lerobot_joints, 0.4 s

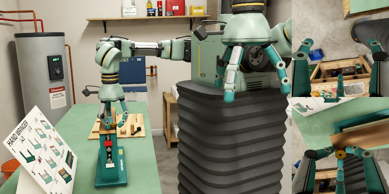R joints 94 21 -95 101 -120 104 15, 477 -55 236, 0 -1 -100, -86 -52 0, 33, tips 0 -25 146, 21 12 147, -21 12 146. L joints 5 125 6 118 -85 100 -94, 317 413 426, 0 0 -100, 0 -100 0, 142, tips 0 82 147, 71 -41 147, -71 -41 147. Torso joints 503. Base. Camera 712 841 539, -37 -90 -22, -92 39 -3
{"right_j1.pos": 94.4, "right_j2.pos": 21.4, "right_j3.pos": -94.9, "right_j4.pos": 100.9, "right_j5.pos": -119.7, "right_j6.pos": 104.5, "right_j7.pos": 15.2, "right_grip.pos": 23, "right_thumb_x.pos": 0.0, "right_thumb_y.pos": -25.2, "right_thumb_z.pos": 146.3, "right_index_x.pos": 21.2, "right_index_y.pos": 12.3, "right_index_z.pos": 146.9, "right_middle_x.pos": -21.1, "right_middle_y.pos": 12.0, "right_middle_z.pos": 146.4, "left_j1.pos": 4.6, "left_j2.pos": 125.0, "left_j3.pos": 6.2, "left_j4.pos": 118.4, "left_j5.pos": -84.6, "left_j6.pos": 99.5, "left_j7.pos": -94.0, "left_grip.pos": 100, "left_thumb_x.pos": 0.0, "left_thumb_y.pos": 82.0, "left_thumb_z.pos": 146.6, "left_index_x.pos": 71.1, "left_index_y.pos": -41.0, "left_index_z.pos": 146.5, "left_middle_x.pos": -71.1, "left_middle_y.pos": -41.0, "left_middle_z.pos": 146.5, "t1.pos": 502.6, "forward.pos": 0.0, "left.pos": 0.0, "turn_left.pos": 0.0}

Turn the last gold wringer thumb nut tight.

{"right_j1.pos": 99.7, "right_j2.pos": 20.9, "right_j3.pos": -102.3, "right_j4.pos": 101.4, "right_j5.pos": -112.2, "right_j6.pos": 95.6, "right_j7.pos": -46.5, "right_grip.pos": 24, "right_thumb_x.pos": 0.0, "right_thumb_y.pos": -24.4, "right_thumb_z.pos": 146.2, "right_index_x.pos": 21.3, "right_index_y.pos": 12.2, "right_index_z.pos": 146.8, "right_middle_x.pos": -20.3, "right_middle_y.pos": 11.5, "right_middle_z.pos": 146.3, "left_j1.pos": 4.6, "left_j2.pos": 125.0, "left_j3.pos": 6.2, "left_j4.pos": 118.4, "left_j5.pos": -84.6, "left_j6.pos": 99.5, "left_j7.pos": -93.9, "left_grip.pos": 100, "left_thumb_x.pos": 0.0, "left_thumb_y.pos": 82.0, "left_thumb_z.pos": 146.6, "left_index_x.pos": 71.1, "left_index_y.pos": -41.0, "left_index_z.pos": 146.5, "left_middle_x.pos": -71.1, "left_middle_y.pos": -41.0, "left_middle_z.pos": 146.5, "t1.pos": 502.7, "forward.pos": 0.0, "left.pos": -0.1, "turn_left.pos": 0.0}
